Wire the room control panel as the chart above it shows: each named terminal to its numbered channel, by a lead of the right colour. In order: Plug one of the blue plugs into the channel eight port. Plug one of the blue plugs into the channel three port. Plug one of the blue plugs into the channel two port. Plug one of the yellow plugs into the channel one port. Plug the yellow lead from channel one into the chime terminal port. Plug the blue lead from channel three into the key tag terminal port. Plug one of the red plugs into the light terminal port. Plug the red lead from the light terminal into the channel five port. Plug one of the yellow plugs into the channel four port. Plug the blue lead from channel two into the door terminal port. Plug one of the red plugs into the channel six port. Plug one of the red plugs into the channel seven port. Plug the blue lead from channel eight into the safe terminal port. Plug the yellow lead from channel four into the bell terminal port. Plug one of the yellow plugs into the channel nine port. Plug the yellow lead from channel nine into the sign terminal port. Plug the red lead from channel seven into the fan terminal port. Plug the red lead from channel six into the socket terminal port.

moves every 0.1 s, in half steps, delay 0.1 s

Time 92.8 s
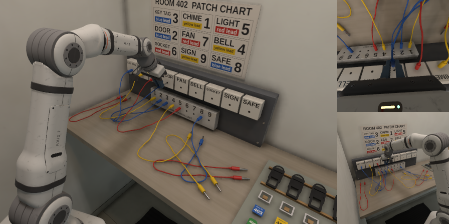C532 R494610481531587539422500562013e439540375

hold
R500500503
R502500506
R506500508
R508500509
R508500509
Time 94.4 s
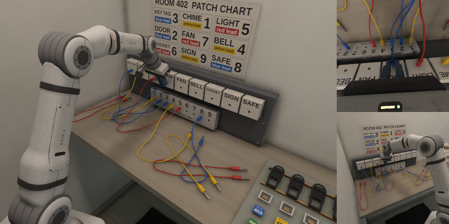C532 R497610486530587538422500562013e442543381

R515502519
R514502517
R511502514
R508502509
R504502505
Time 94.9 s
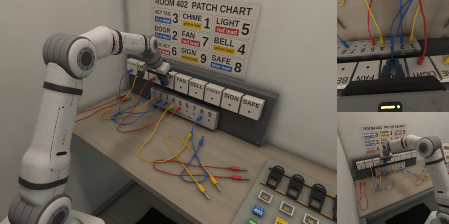C532 R499610488530587538422500562013e443544383

R501502502
R499502498
hold
hold
R499500498500500500513
hold
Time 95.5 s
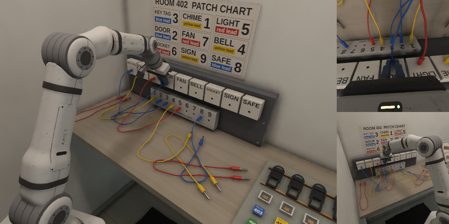C532 R499610488531586540422500562013e442543382

hold
hold
R499496498
R494480492
R485464484
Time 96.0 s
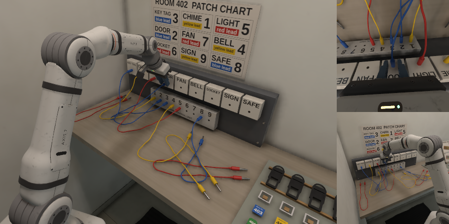C532 R499610487531586540422500562026e442543381

R466460484
R447468494498502501500
R424488510497504503500
R406504524497506503500
R396514530497506503500
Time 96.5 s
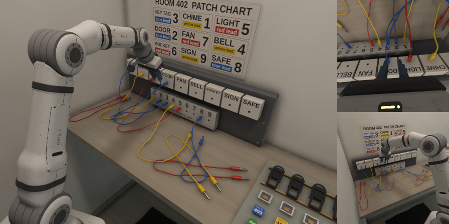C532 R488603486531587539422500563026e437540377

R393514533498506504500
R394514531498506504500
R394516531497506503500
R393518533497504503500
R393516533497504503500
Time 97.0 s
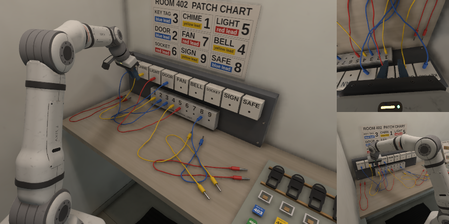C532 R461606494531589535426500568026e429542383

R394514531498506504500
R397516532498506504500
R414524531497504503500
R437532527497504503500
R472538523
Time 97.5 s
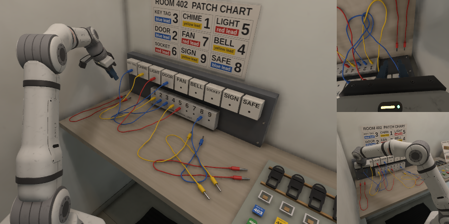C532 R436611502531590531429500571026e420547392

R495538517500502503500
R506524508
hold
hold
R499498498
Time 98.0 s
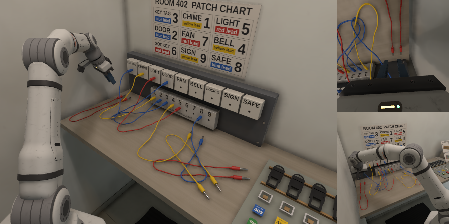C532 R433618506530591529431499572026e419550397

hold
hold
R507518505500502500494
R514538512
R521560519
R523568522
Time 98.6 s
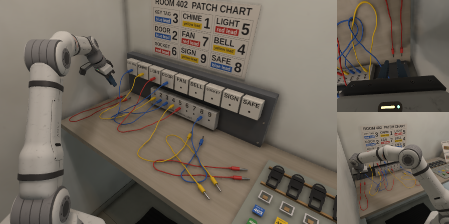C532 R434623507530591529431499573020e420552399

R526574523502502499500
R527574524
R524574524500502500500
R523570522500502500500
R521560519
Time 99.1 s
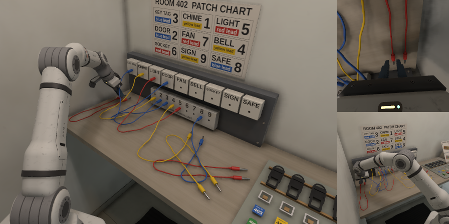C532 R441642513531591529432500574020e422559408

R516544513
R509524508
hold
hold
R499498498500500500480
hold
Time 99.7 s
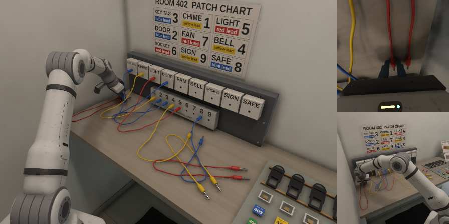C532 R443650516531590529433500574020e423564412

hold
hold
hold
hold
R499496498
R492480493
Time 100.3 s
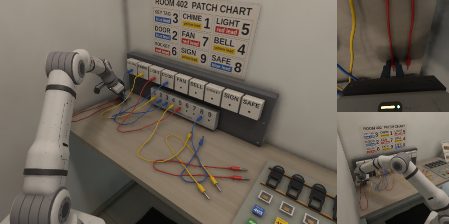C532 R443650516531590529433500574012e423564412

R486456486
R477426478
R469406471
R464396468
R465396466
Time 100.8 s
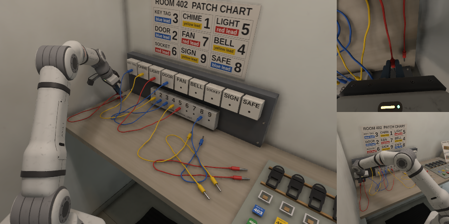C532 R438634511531590529433500574012e421558406

R472400466
R487406462
R520428455
R554450449499498498500
R583472446497496500500
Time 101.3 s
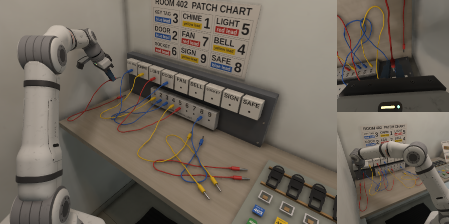C532 R436612501531590529433500574012e420548393

R594480445498494501500
R600484442500496500500
R599484441500496500500
R599486441499496498500
R600486442499496498500
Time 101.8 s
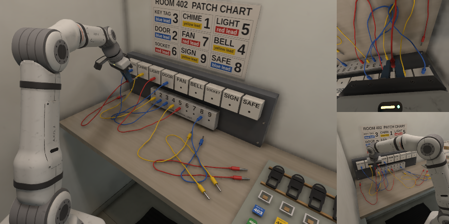C532 R460607486529591530429500571012e428540380

R600486442500496500500
R599484444500496500500
R599488444500496500500
R599494444499496498500
R595516446499496498500
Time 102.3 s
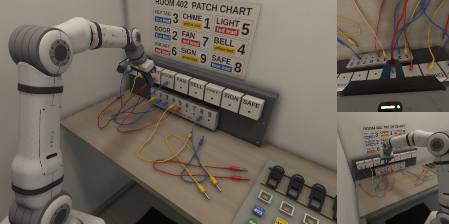C532 R485604472528591531426499568012e434537369

R586542451500496500500
R573572459500496500500
R560588467502496499500
R550598473500496497500
R547598475499496498500
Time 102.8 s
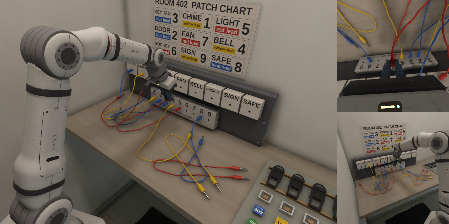C532 R505619461527590533424499565012e440537367

R544588485500496500500
R543572496500496500500
R537544514
R530522525
R518506519
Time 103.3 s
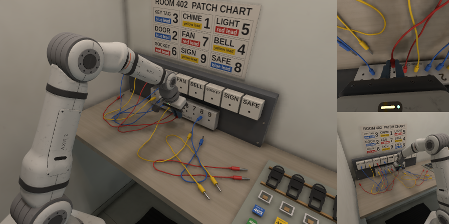C532 R515637460526591533422500562012e449542374

R506502508
hold
hold
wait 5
R503500503
R504500505498500501500
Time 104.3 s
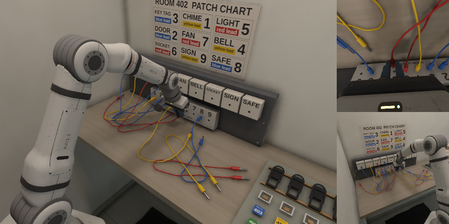C532 R517638462527590533422500562012e451543376

R504502505
R505500506
R506500508
R508500509
R508500509
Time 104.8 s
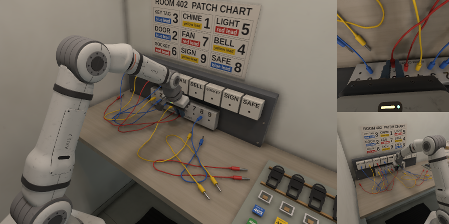C532 R518638463526591533422500562012e452544378

R508500509
R508500509
R508500509
R510500510
R512500511
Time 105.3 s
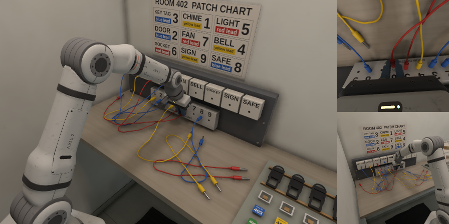C532 R520638466526591532422500562012e454546380

R512502511
R509502511
R510500512
R513500516
R517500517
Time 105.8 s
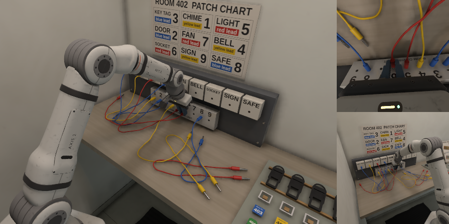C532 R521638467525591532422500562012e455547381

R517502517
R514502514
hold
R507500505
R504502502
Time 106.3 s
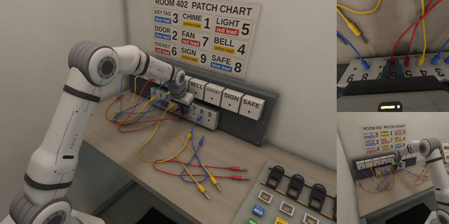C532 R522638469525591532422500562012e456549383

R502502499
R500500497502500499500
hold
hold
R500500497500500500514
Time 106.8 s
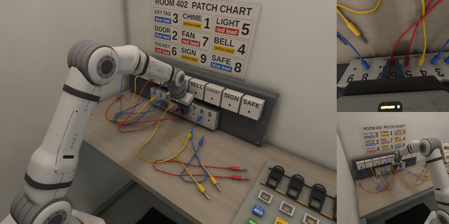C532 R522638469526591533422500562012e456548382

hold
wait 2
R500500500
hold
R499496498
R494478492
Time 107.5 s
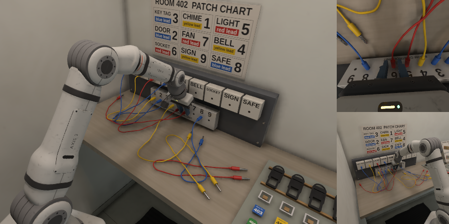C532 R523638469526591533422500562026e456548382

R489460483
R493456469500504500500
R505464455500510500500
R526482433500522500500
R542494415500532500500
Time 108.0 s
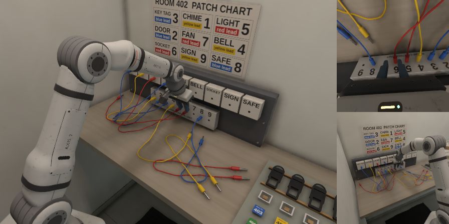C532 R522630463527591532424500564026e452544376

R550502403500536500500
R552504399500538500500
R552506396500538500500
R554506395500538500500
R554506395500538500500
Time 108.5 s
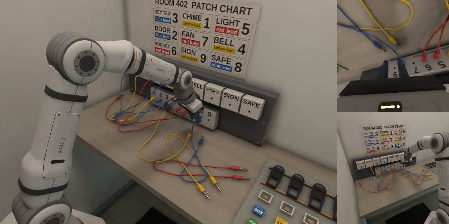C532 R534630439535591523447499585026e452540367

R554504398499540498500
R554504398499540498500
R554506398499538498500
R554506395500538500500
R553506400500538500500
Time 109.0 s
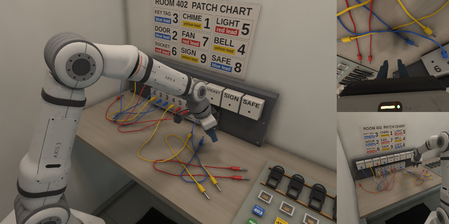C532 R547632412541591510478499598026e454539360

R546514420498534501500
R539524443497528500500
R531532468499522498500
R524536486499518498500
R513524494
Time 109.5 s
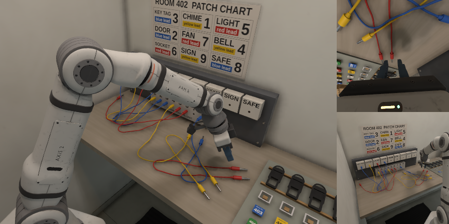C532 R558637394542591498506499600026e460541358

R504510499500504500500
hold
hold
hold
R510520500
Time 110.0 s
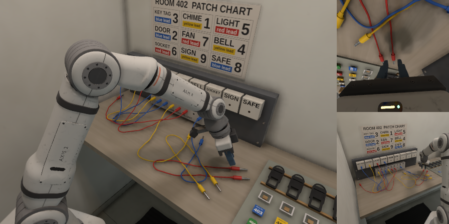C532 R560640394542591496511499599026e463542359

R520540499500502500500
R524552498
R522544498
R512526498
R506510501
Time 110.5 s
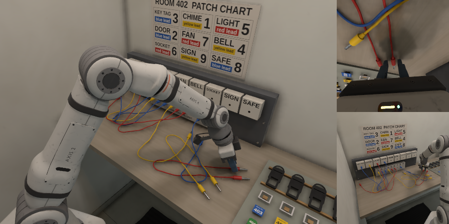C532 R564648393542591495512500599026e469546361

hold
R500498500500500500474
hold
hold
hold
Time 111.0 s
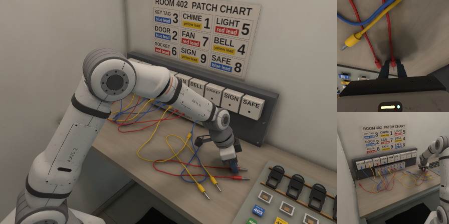C532 R565650393542591495512500599016e470547362

hold
hold
R498496501
R490480503
R481464508
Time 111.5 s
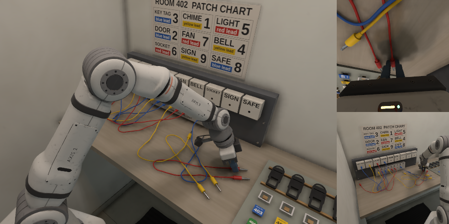C532 R565649393542591495512500599013e470546362

R468456521499494498500
R461458534500484500500
R453468550498474501500
R451476563500468500500
R448480573500464500500
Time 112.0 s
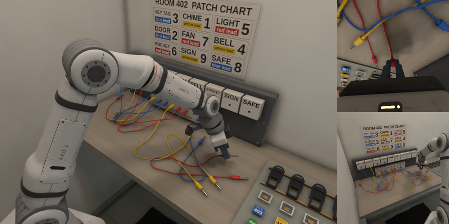C532 R555640402543590500499500600013e461542360

R447480574501462502500
R445480575501462502500
R445480575500462500500
R445480575500462500500
R447480574501462502500
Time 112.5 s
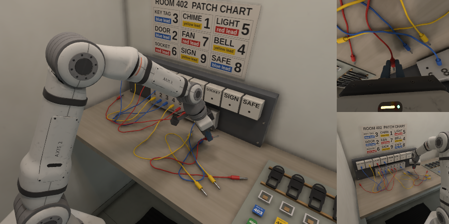C532 R541635421540590514466500594013e454539362

R450484569501464502500
R453486563500464500500
R450488569500464500500
R445492575500466500500
R448504570500468500500
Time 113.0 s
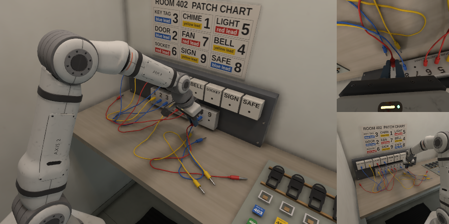C532 R529631439533590526438500578013e449539364

R460516558501470502500
R479530548501474502500
R494536543500480500500
R509530539500488500500
R518514532
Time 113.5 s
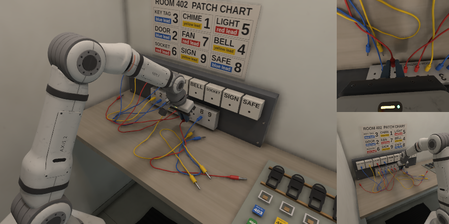C532 R522637453526591533422500562013e451541371

R515504519
R508500507
hold
hold
hold
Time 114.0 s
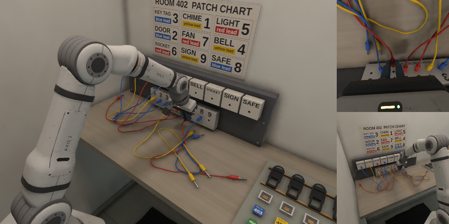C532 R524638456526591533421500562013e454544375

hold
hold
hold
hold
hold
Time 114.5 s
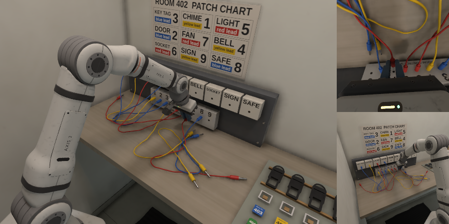C532 R524638456526591533421500562013e454544374

hold
R501498502498500501500
R503498503
R505498503498502501500
R507498505
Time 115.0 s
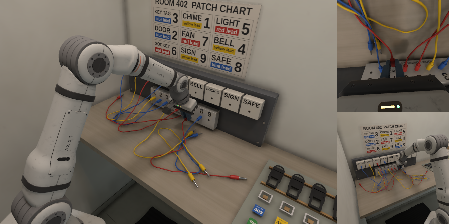C532 R525638457526591533421500562013e455544375

R506500508
R508500509
R508500509
R508498509
R508500509
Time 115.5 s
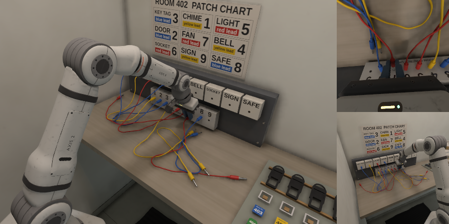C532 R527638459526591532422500562013e456545376

R508500509
R508500509
R509502511
R510502512
R509502511
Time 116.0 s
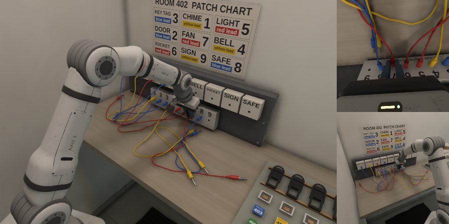C532 R528638461525591532422500562013e457547378

R509502511
R511502514
R514502517
R515502519
R515502519
